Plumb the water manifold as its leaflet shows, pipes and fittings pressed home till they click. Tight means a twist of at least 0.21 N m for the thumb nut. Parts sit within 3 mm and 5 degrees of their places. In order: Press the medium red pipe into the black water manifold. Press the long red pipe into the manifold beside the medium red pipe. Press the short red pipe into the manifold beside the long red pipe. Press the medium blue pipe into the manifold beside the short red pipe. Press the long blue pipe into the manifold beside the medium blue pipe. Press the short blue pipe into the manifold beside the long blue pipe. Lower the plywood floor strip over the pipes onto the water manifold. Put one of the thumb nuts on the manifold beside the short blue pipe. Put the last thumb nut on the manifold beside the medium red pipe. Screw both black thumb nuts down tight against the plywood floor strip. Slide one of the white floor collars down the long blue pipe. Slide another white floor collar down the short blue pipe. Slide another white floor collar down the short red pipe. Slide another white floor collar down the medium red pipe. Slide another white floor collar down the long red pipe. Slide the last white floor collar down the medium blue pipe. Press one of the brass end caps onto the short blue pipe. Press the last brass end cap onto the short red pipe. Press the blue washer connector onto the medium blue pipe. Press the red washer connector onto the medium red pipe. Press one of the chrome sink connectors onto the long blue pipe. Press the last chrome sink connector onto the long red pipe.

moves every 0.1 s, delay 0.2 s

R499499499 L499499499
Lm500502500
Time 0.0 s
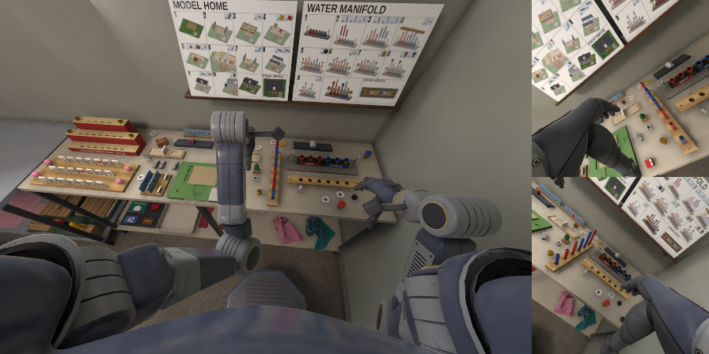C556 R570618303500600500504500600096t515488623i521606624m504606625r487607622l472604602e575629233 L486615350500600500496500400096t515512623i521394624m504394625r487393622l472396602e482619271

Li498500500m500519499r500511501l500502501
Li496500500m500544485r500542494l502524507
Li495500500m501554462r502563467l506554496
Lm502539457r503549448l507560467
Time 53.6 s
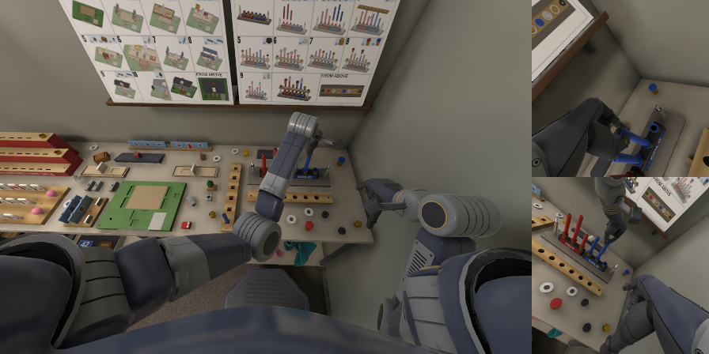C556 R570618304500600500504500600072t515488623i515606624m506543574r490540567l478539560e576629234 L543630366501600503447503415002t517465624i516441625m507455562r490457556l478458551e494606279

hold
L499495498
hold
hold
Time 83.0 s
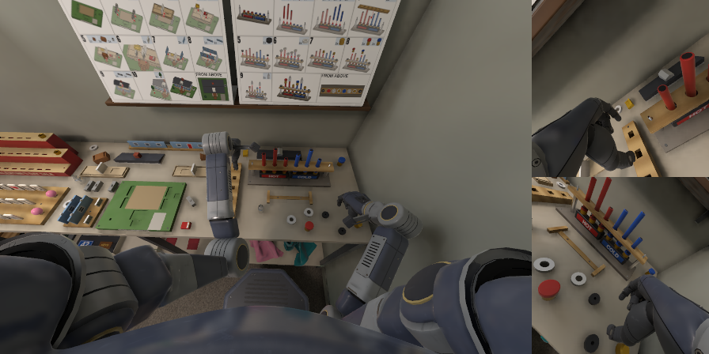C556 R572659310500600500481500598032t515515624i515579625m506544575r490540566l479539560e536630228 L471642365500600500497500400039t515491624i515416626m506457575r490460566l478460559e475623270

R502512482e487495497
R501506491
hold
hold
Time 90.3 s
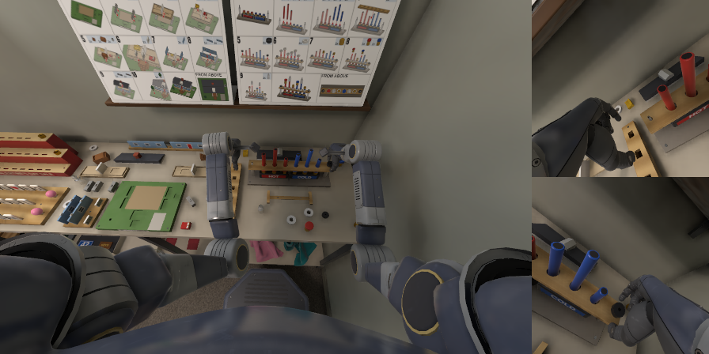C556 R567646364501600502503498600029t515516624i515577625m507543572r490541562l478539556e568627266 L470642365500600500497500400039t515491624i515416626m506457575r490460566l478460559e474624268

R495484471500495500500r500500502l500500502 L467501466
R493497459499494500500m500500501 L464500463
R493510451499493500500r500499501 L465499463
R493520451499493500500r500499501 L472499470
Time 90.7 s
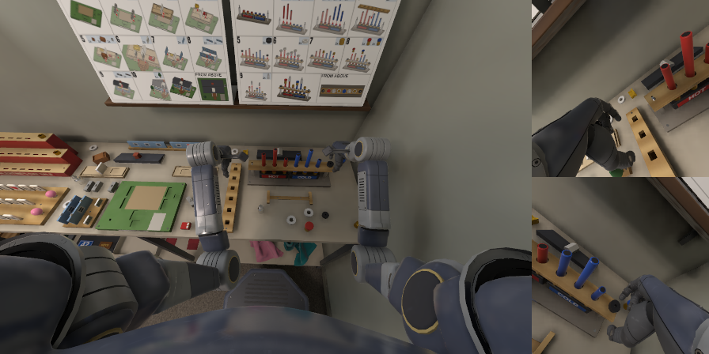C556 R566639355501600502499498600032t515514624i515579625m507544574r490541565l478539559e566629260 L458642352500600501497501400039t515491624i515416626m506457575r490460566l478460559e465630258

R493527454499493500500 L481499480
R494532458499492501500 L491500490
R494535460499493501500 L497500497499500500500
R495534464499494500500
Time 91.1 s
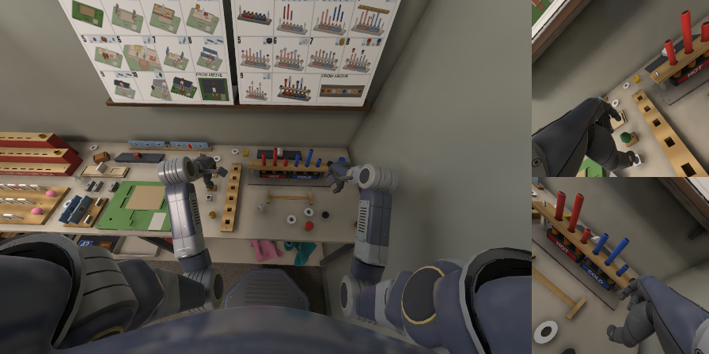C556 R563649335500600501488499599033t515514624i515579625m507544574r490540566l478539559e553633239 L448642342500600501497501400039t515491624i515416626m506457575r490460566l478460559e459632252

R495531469500494500500
R497521479500496500500
R499512488
R500506495
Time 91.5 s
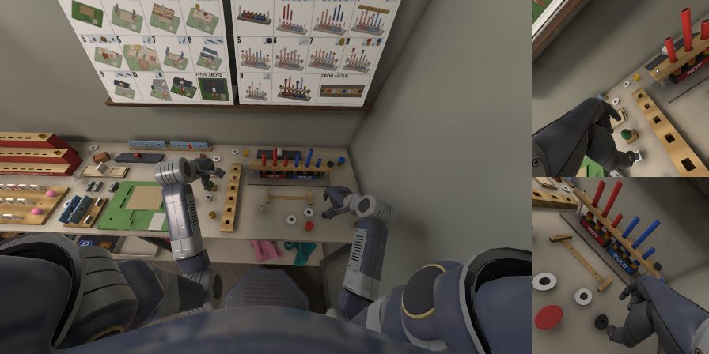C556 R561663320499600500478499598033t515514624i515579625m507544574r490540566l478539559e540630226 L447642341500600500497500400039t515491624i515416626m506457575r490460566l478460559e459632252

hold
hold
R499499499
R499500499t500504500i500496500
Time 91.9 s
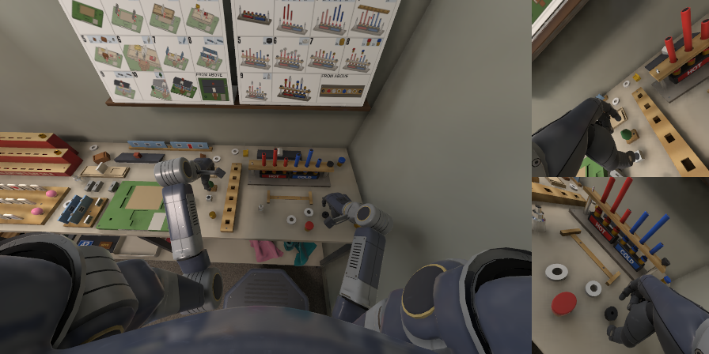C556 R561665318500600500478500598033t515514624i515579625m507544574r490540566l478539559e539630224 L447642341500600500497500400039t515491624i515416626m506457575r490460566l478460559e459632252

R500506499t500505500i500495500
R501512499i500495500
R500513499500500499500t500504500i500495500
R500512499i500495500
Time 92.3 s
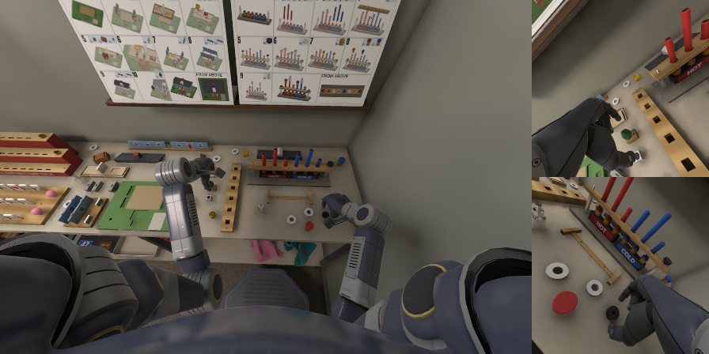C556 R561667318500600500478500598027t515518624i515575625m507544574r490540566l478539559e539630224 L447642341500600500497500400039t515491624i515416626m506457575r490460566l478460559e459632252

R500507500t500503500i500495500
R500503500t500503500i500495500
Rt500503500i500495500
Rt500503500i500495500
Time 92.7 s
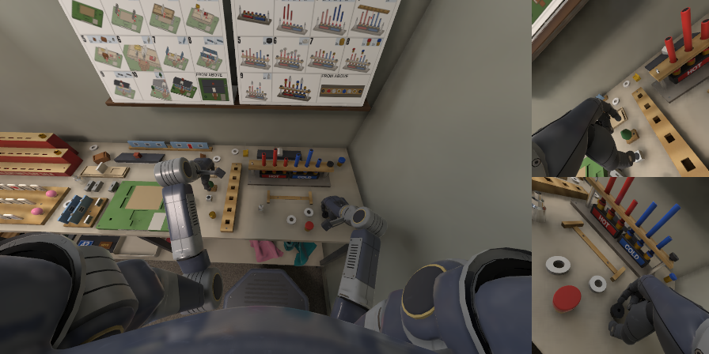C556 R561672318500600500478500598020t515522624i515569625m507544574r490540566l478539559e539630224 L447642341500600500497500400039t515491624i515416626m506457575r490460566l478460559e459632252

Rt500503501i500494500
Rt500503501i500494500
Rt500504500i500496500
R500501498t500507498i501492497m500500499
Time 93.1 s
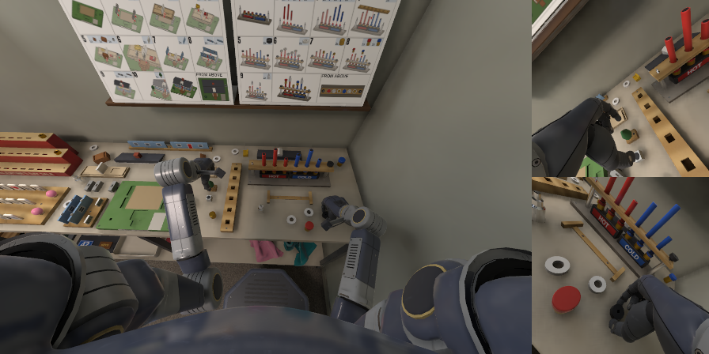C556 R561672319500600500478500598015t515524625i515564626m507544574r490540566l478539559e539630224 L447642341500600500497500400039t515491624i515416626m506457575r490460566l478460559e459632252

R500500498t501514496i502485495m500500497r500500497l501500498
R497492499t502520494i504479492
R493482501500499500500i503481493m500500497r500500497l501500497
R482475504500496500500t502520494i503480493m500500497r500500497
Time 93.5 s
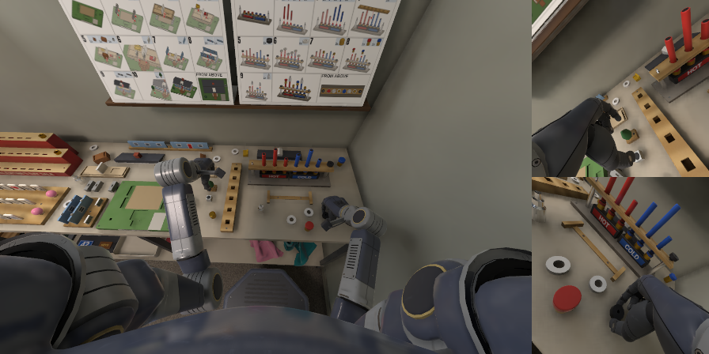C556 R560670318500600500478500598013t515526624i515562625m507544572r490540563l479539558e539630223 L447642341500600500497500400039t515491624i515416626m506457575r490460566l478460559e459632252

R470471506500494500500m500500497r500500497l500500498
R462470509500493500500t502520494m500500497r500500497l500500498
R460471511500492500500
R459472513500492501500m500500497r500501497l500501498
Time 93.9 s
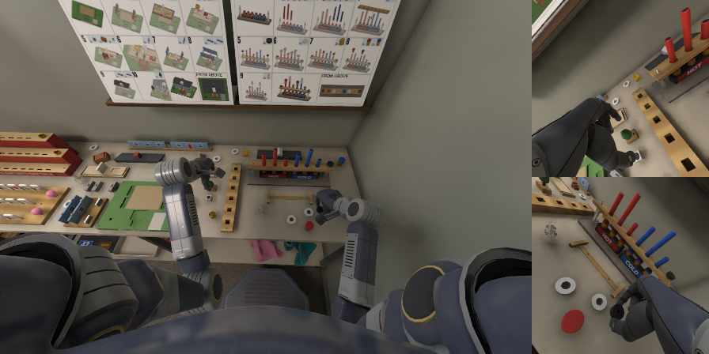C556 R548658321501600500470500595012t515526624i515562625m507544568r490540560l479540555e544631226 L447642341500600500497500400039t515491624i515416626m506457575r490460566l478460559e459632252

R458474515500492501500
R458476517500492500500m500500497l500501498
R458477518500492500500m500500497r499501499
R457479520500492501500e526495555
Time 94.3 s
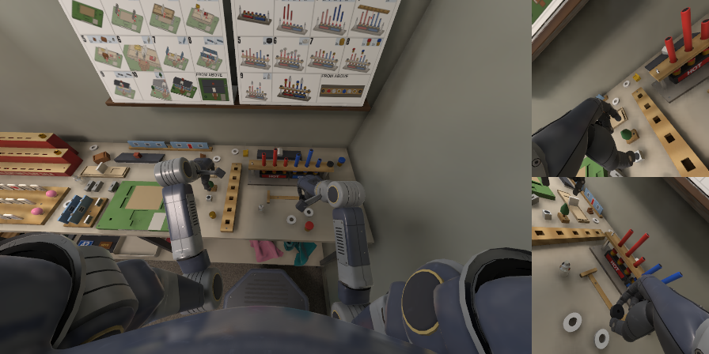C556 R530647328501600500458500591012t515526624i515563625m507544565r490541557l478541552e555633240 L447642341500600500497500400039t515491624i515416626m506457575r490460566l478460559e459632252

R457481523500492501500m500501499r500501499l500501499e521489558
R459484526500493500500
R459486527500492501500
R460489530500492501500r499501499
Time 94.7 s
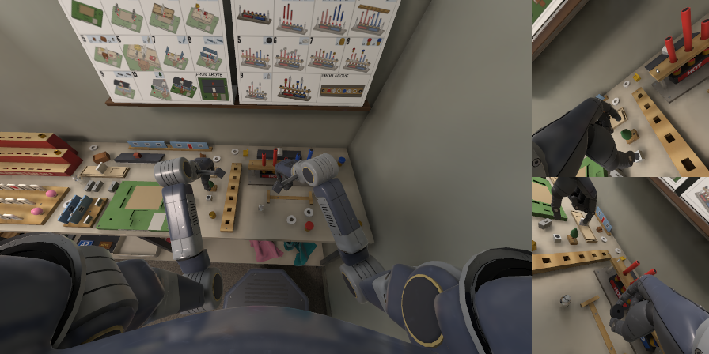C556 R511639339501600499448501585013t515526624i515563625m507545563r490542556l478542551e563628265 L447642341500600500497500400039t515491624i515416626m506457575r490460566l478460559e459632252

R462493533501492501500
R465498536501492501500
R468504538501492501500
R475509536501494502500
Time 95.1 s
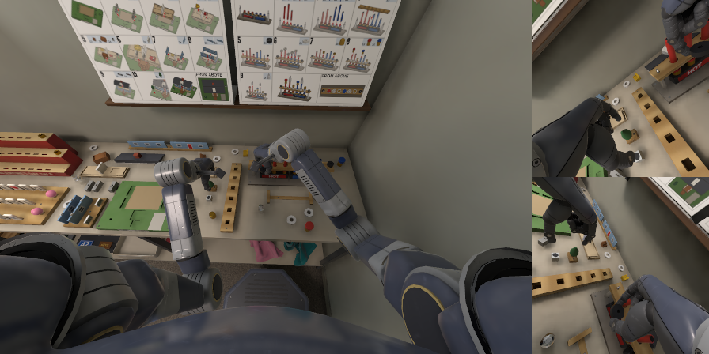C556 R494636353502600499438502578013t515526624i515563625m507545563r490542556l478542551e560618285 L447642341500600500497500400039t515491624i515416626m506457575r490460566l478460559e459632252

R483513531501495502500
R491513519
R497510508
R501506502 L501499498
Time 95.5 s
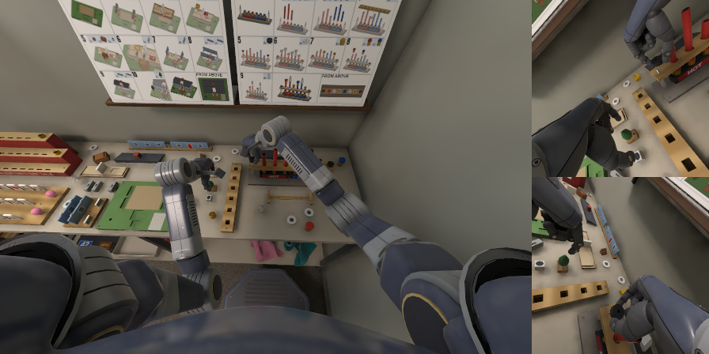C556 R485641366501600499432501573013t515526624i515563625m507545563r489543556l478542551e554611294 L447642341500600500497500400039t515491624i515416626m506457575r490460566l478460559e459632251

hold
hold
hold
hold
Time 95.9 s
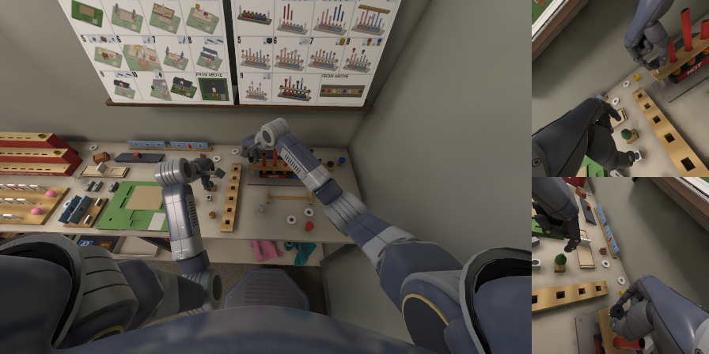C556 R485642367500600500432500573013t515526624i515563625m507545563r489543556l478542551e554612294 L448642341500600500497500400039t515491624i515416626m506457575r490460566l478460559e459632252

R500499499
R500500499
R500502499
R501504499501500500500
R501505499
R501505499
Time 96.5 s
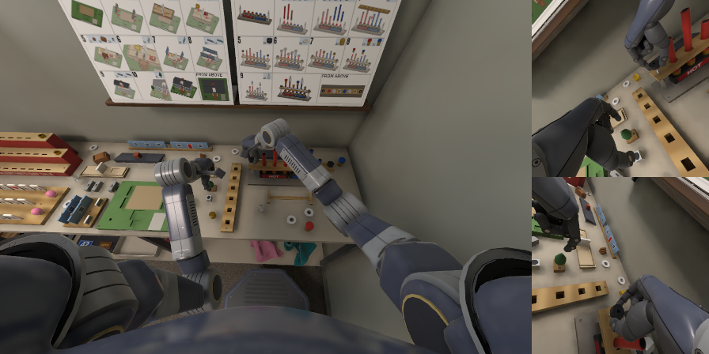C556 R485643367500600500432500573013t515526624i515563625m507545563r489543556l478542551e554612293 L448642341500600500497500400039t515491624i515416626m506457575r490460566l478460559e459632252

R500505499
R500504499
hold
hold
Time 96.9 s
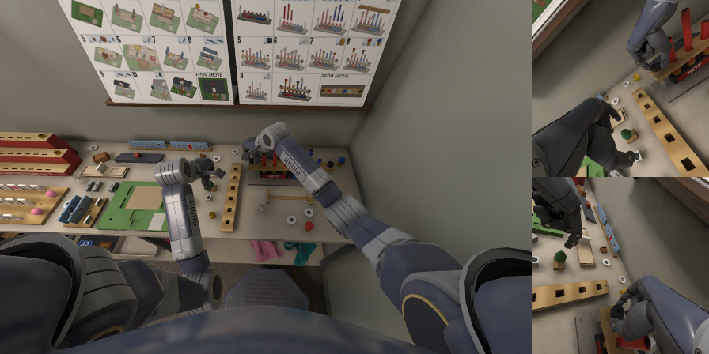C556 R485646368500600501432500573013t515526624i515563625m507545563r489542556l478542551e554613292 L448642341500600500497500400039t515491624i515416626m506457575r490460566l478460559e459632252

hold
hold
R500501499t503523493i504477491r500501500
R500503499t504530489i506470487
R500503499t504531488i506469486
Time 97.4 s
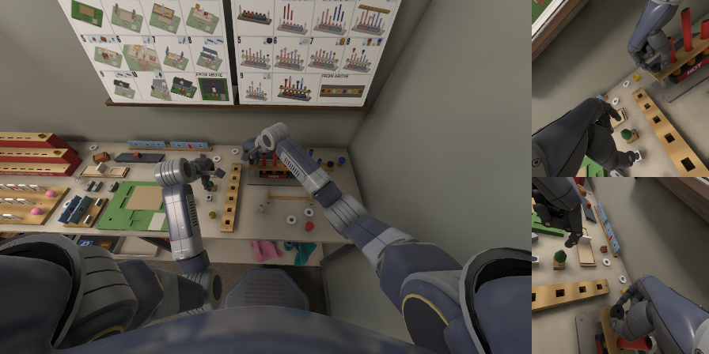C556 R485646368500600501432499573013t515526624i515563625m507545563r489543556l478542551e554613292 L448642341500600500497500400039t515491624i515416626m506457575r490460566l478460559e459632252

R500502498500503500500t504532487i506468485
R500501498500519500500
R500500498500533500500t505532488
R500500498500525500500
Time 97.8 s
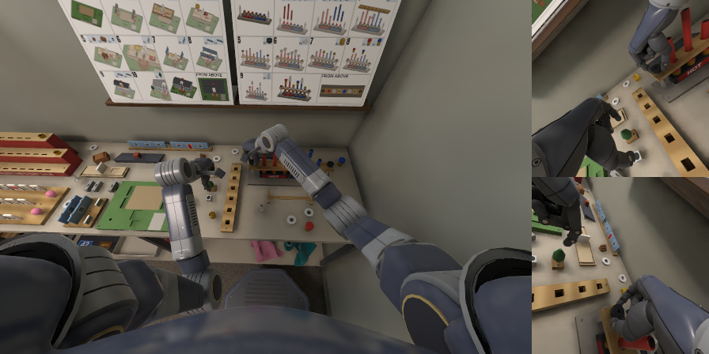C556 R485647368500600501437500577012t514527624i516562626m507545563r490543556l478542551e553613292 L447642341500600500497500400039t515491624i515416626m506457575r490460566l478460559e459632251

hold
hold
Rt508532488
Rt506524492i503475490
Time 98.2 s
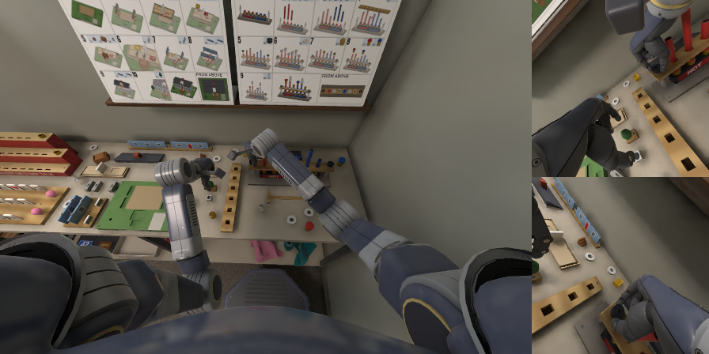C556 R485647368500600501461499592012t512527624i516562626m507545563r490543556l478542551e550615290 L448642341500600500497500400039t515491624i515416626m506457575r490460566l478460559e459632252

R500499498t502509498i501491497
R499498498t500499500i496501500
Rt502497500i494503500
Rt501496500i499503500
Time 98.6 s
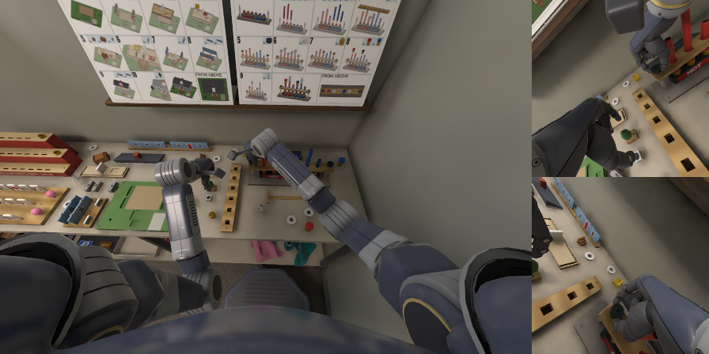C556 R485647367500600501461500592013t511527624i519564626m507545563r490543556l478542551e550615290 L447642341500600500497500400039t515491624i515416626m506457575r490460566l478460559e459632251

Rt501496500i499503499
Rt502490500i498511499m500499505r500498504l501498502
Rt502494501m499499506r500499503l500499503
Rm499500506r500498506l501498506
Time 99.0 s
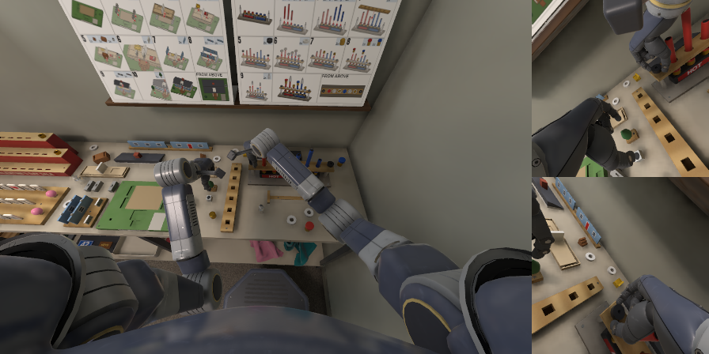C556 R485647367500600501461500592022t513520624i516570625m507545564r490542557l478541552e550615290 L448642341500600500497500400039t515491624i515416626m506457575r490460566l478460559e459632252

R501499499t501500500i499502500m500500506r500500504l500500504
R502499499m500499505r500500504l500500502
Rt501500500r500500502l500500502
Rr500500502
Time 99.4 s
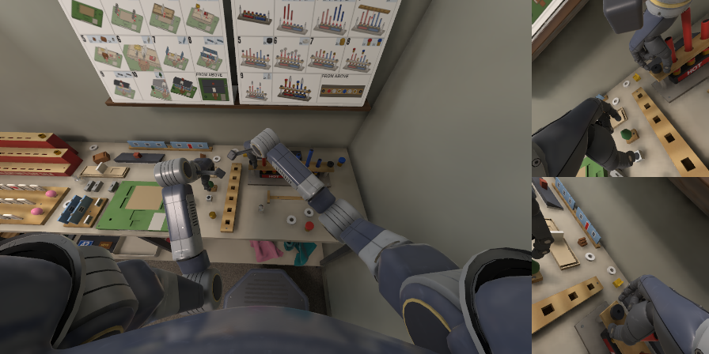C556 R485647368500600501461500592028t514517624i515577625m506544573r490541563l478540557e550615290 L448642341500600500497500400039t515491624i515416626m506457575r490460566l478460559e459632252

R500499499r500500502
Rl501500501
Rr500499501
Re494503497
Re488506493
Rl500499501e486506491
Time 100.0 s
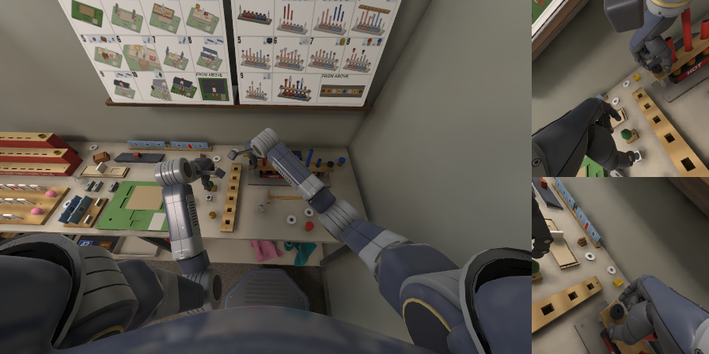C556 R485647368500600501461499592028t515517624i515577625m506543574r490541566l479540559e549615289 L448642341500600500497500400039t515491624i515416626m506457575r490460566l478460559e459632252

Re486504492
hold
hold
hold
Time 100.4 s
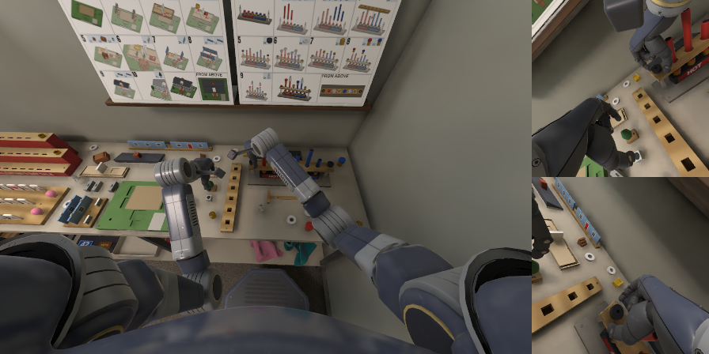C556 R485646368500600501461499592028t515517624i515577625m506543574r490540566l479539560e545617286 L448642341500600500497500400039t515491624i515416626m506457575r490460566l478460559e459632252

R501489499 Lt500495500i500505500
R502477499500501500500 L501499500
R508465498500503500500 L507498504i500505500
R515457495500504500500 L515496509t500497500i500504500e514497511
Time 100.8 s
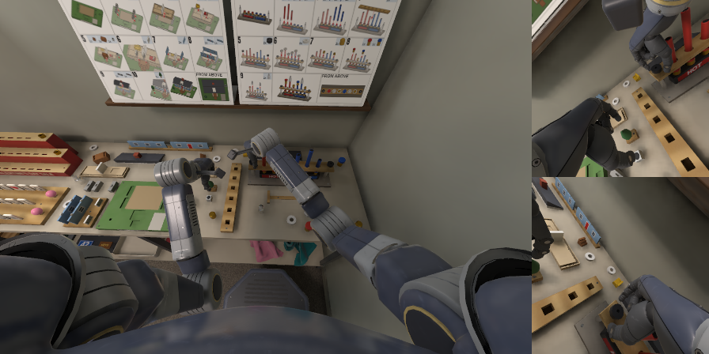C556 R485643368500600501461499592028t515517624i515577625m506543574r490540566l479539560e544617287 L448642341500600500497500400035t515488624i515419626m506457575r490460566l478460559e459632252

R525456493500505500500 L526494516t500497500
R532461492500506500500 L535493522i500503500
R538466493499507500500 L538493525t501491499i501510499m500500498r500500498l500500499
R542471492499506500500 L538494525t500498500i500502500m500500499r500500501l500501500
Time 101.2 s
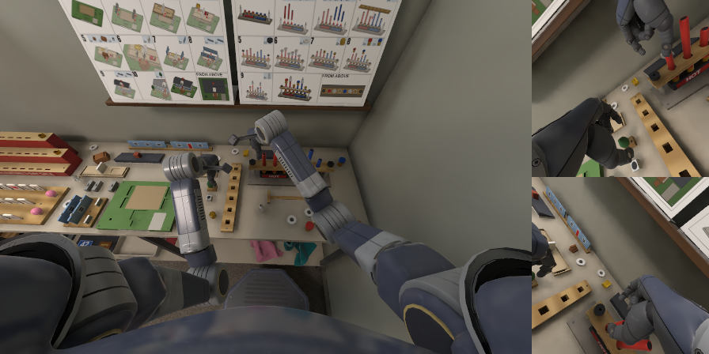C556 R494626366500600501467499595028t515517624i515577625m506543574r490540566l479539560e547615290 L456640347500600500497500400029t515484624i515423626m506457575r490460566l478460559e467629258

R545476492500506500500 L538496525t500501500i499497500m500499500r500500501
R547483492499506499500 L538499525501501500500m500500501
R550490493499506499500 L536503524
R551497495500506500500 L532507521
